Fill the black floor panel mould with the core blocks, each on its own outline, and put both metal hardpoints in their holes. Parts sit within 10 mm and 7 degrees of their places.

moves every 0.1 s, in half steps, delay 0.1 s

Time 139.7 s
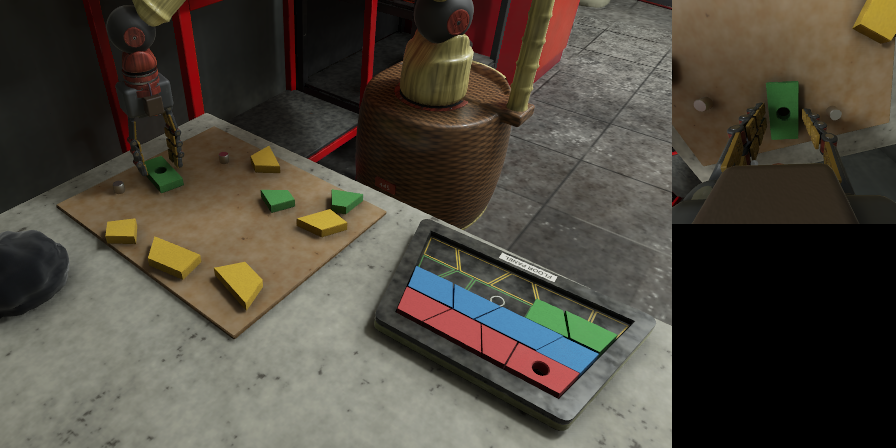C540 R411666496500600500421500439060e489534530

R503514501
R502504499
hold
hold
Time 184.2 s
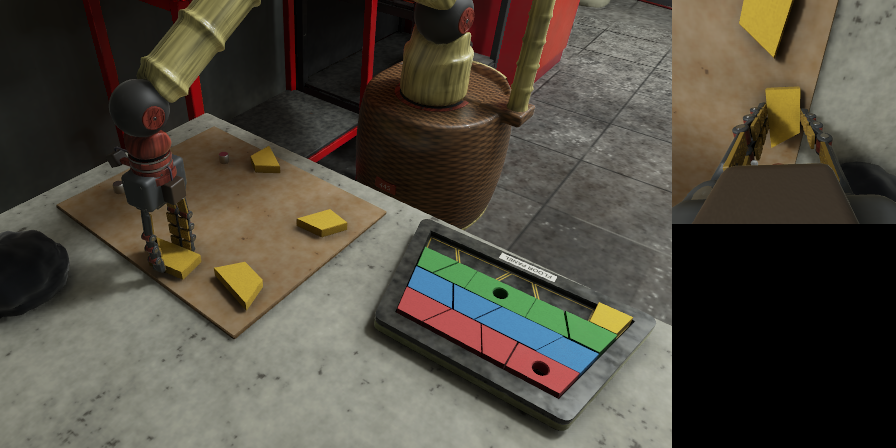C540 R432668431500600500455500411050e497546496

R501494502
R501484502500500500504
R503470501
R511444501
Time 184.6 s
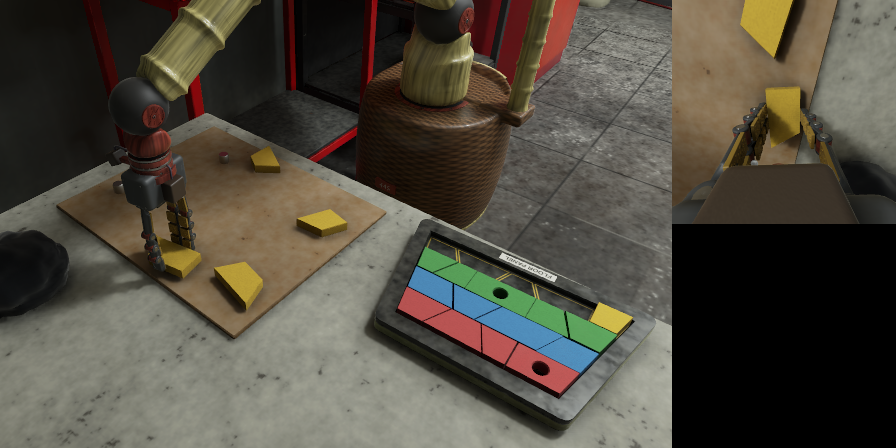C540 R432666431500600500455500411050e498545497

R525426500
R558426496
R590446491500502500500
R609470487
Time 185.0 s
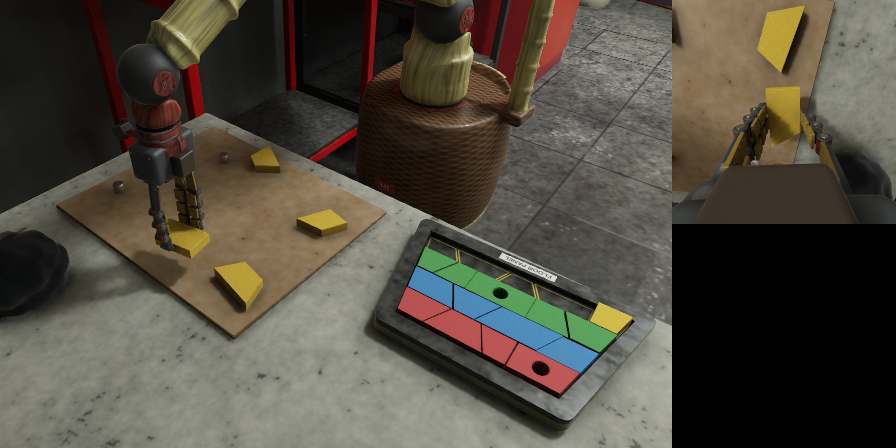C540 R443653430499600500454499411051e506534500

R613484485501502497500
R616496487501504497500
R616496487
R616498489499502498500
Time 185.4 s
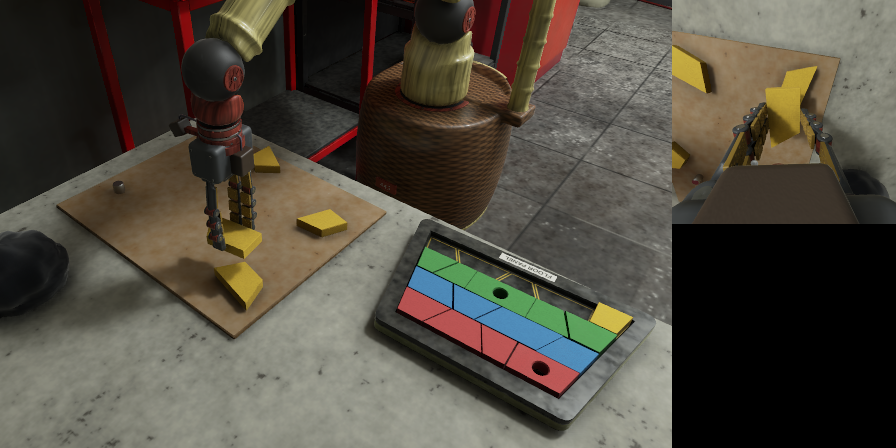C540 R466651427499600500452500412051e519527500

R616496487499502498500
R614498487499504498500
R614498487
R614496487499502498500
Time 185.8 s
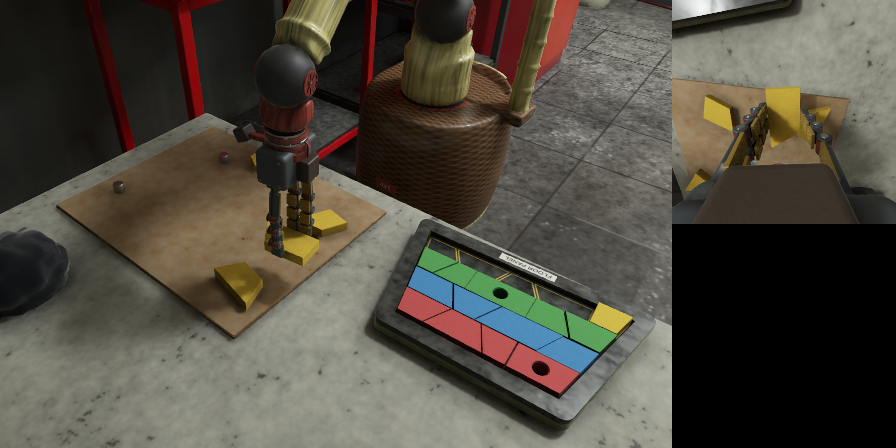C540 R490651424499600500450499413051e531522501

R616496487499502498500
R616496487
R616496487499502498500
R616498487499504498500
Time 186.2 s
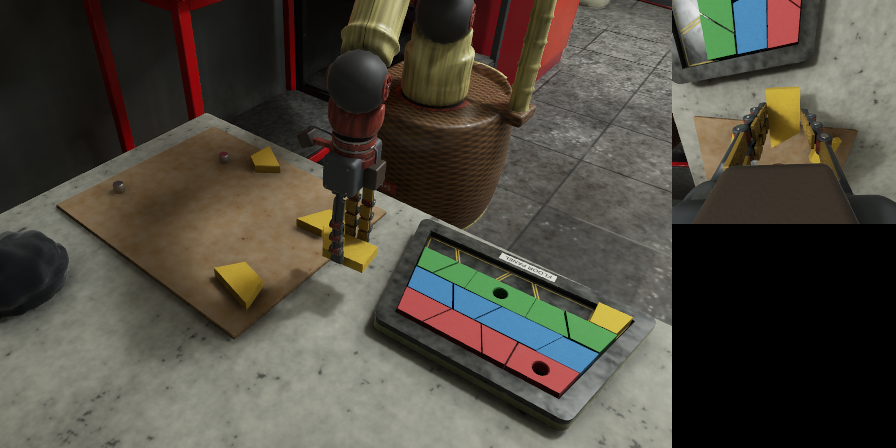C540 R515651420499600500449499414051e542519501

R616498487
R616496489501502497500
R614496489501504496500
R614496487
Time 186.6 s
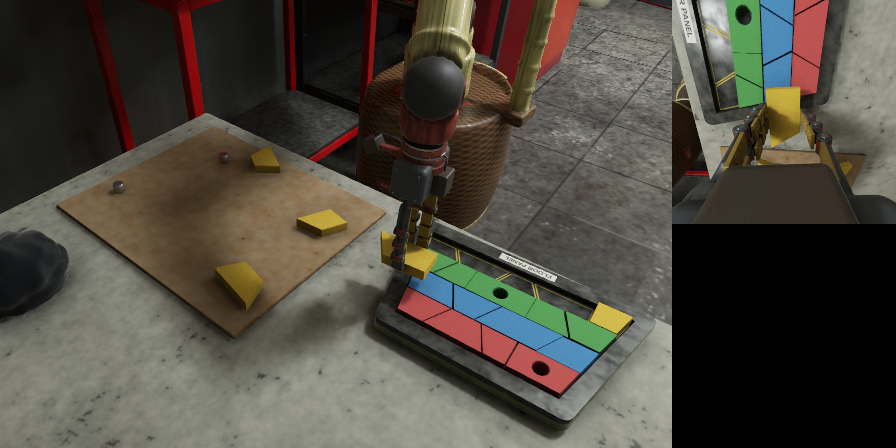C540 R539651417499600500447500415051e552518501

R614498487499502498500
R616496487499502498500
R616498487499504498500
R616498487
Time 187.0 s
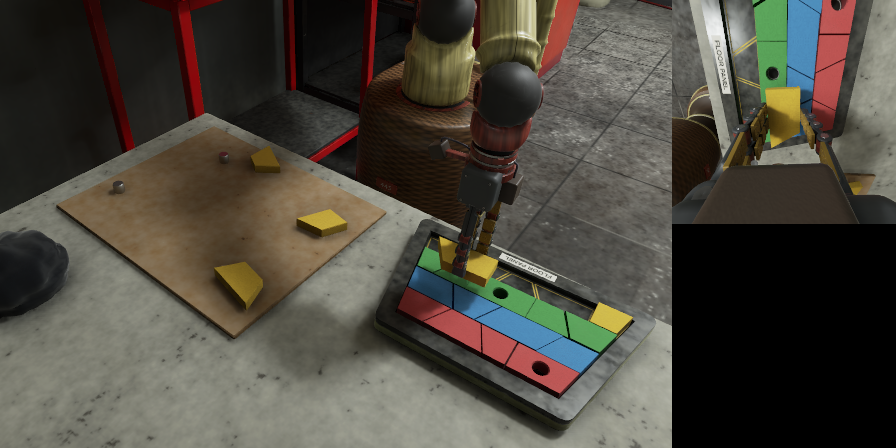C540 R563651414499600500445500417051e562519499

R616502487499502498500
R614506487499502498500
R609512487499504498500
R594518490
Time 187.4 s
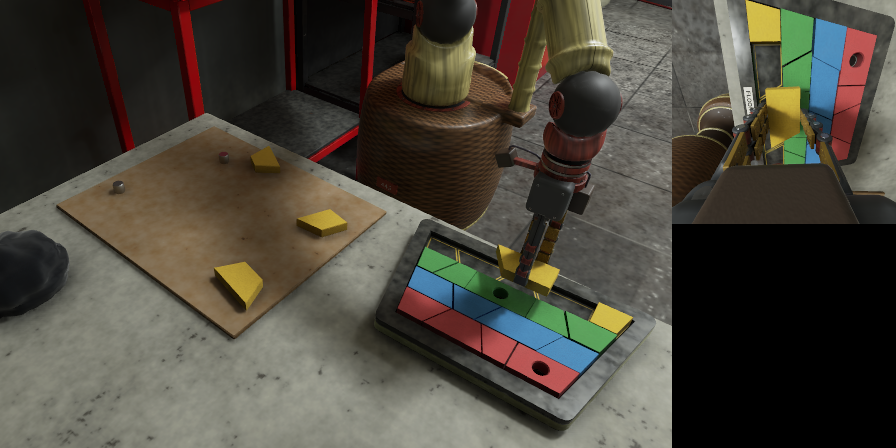C540 R586653411499600501443500418051e573522495

R575520492
R549518496499502496500
R529512499
R511504501
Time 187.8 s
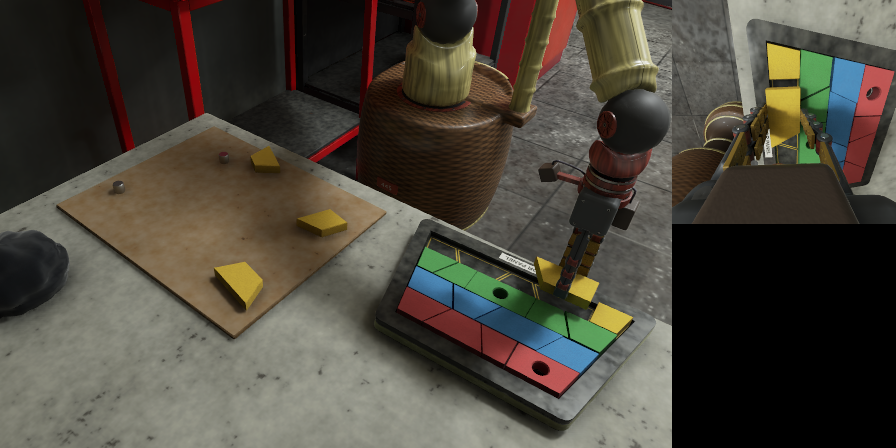C540 R598658410500600501442500418051e578525492

hold
hold
R500502500
R500508500
R500512500
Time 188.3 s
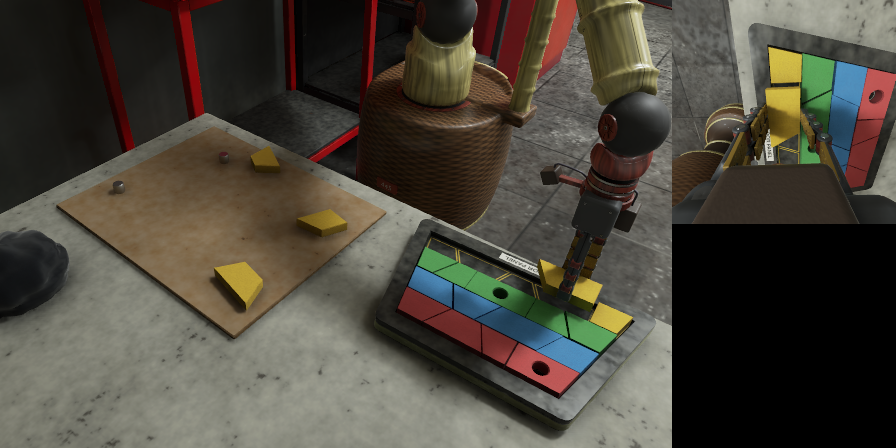C540 R599659409500600500442500418051e578526491

R499512503
R499510498
R500510494499500503500
R503508495493500504500
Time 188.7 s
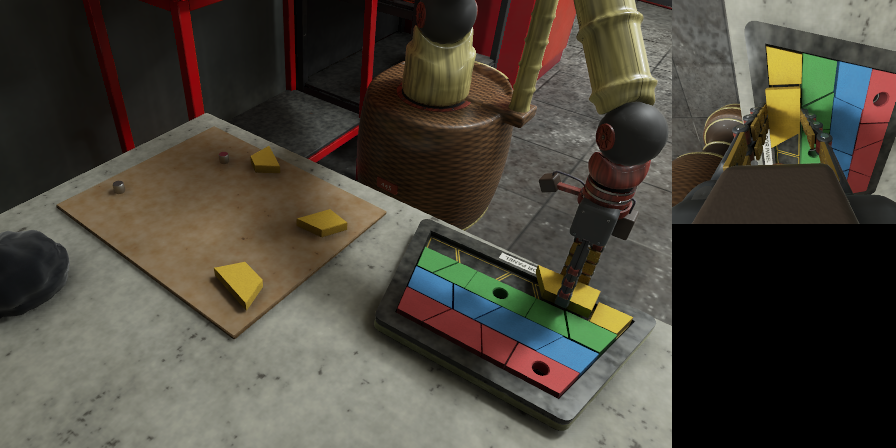C540 R599662409500600500442500418051e579528490

R503506501490500508500
R502500506489500506500
R501498504493500504500
R501500504491500505500
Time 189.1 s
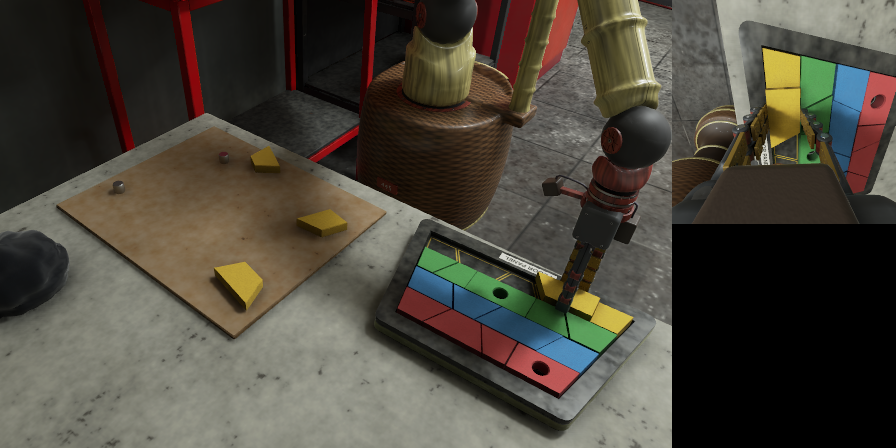C540 R599664408496600494442493419051e581527492

R501502504490500508510
R502500506493500504509
hold
R499498503500500500500
